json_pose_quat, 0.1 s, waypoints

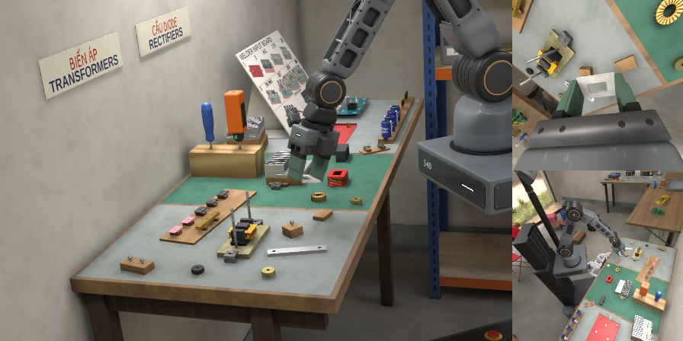R 490 -13 112, 31 0 -95, -89 -34 -29, 51. Base. Camera 948 1360 644, -23 -91 -33, -95 28 -10
{"arm": {"position": [0.490, -0.013, 0.112], "rotation": [0.088, -0.808, 0.567, -0.129], "gripper": 0.051}, "base": [0.000, 0.000, 0.000]}

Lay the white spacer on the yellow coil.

{"arm": {"position": [0.570, 0.006, 0.136], "rotation": [0.153, -0.630, 0.750, -0.131], "gripper": 0.046}}
